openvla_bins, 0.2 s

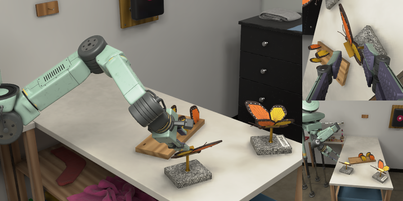R 90 116 1416, 42 38 83, -11 92 -37, 36. Camera 852, -4 -92 -39

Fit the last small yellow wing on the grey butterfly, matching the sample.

127 120 151 129 145 152 77
